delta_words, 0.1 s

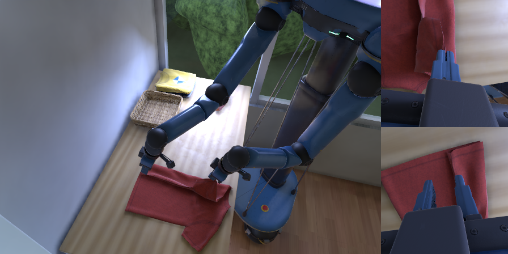R -157 926 584, -27 96 7, 32 2 95, 32. L 119 920 543, -29 93 22, 52 -4 85, 1. Base. Camera 1036, 2 75 66, 100 -3 0

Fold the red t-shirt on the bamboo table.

L close 1 B500500500
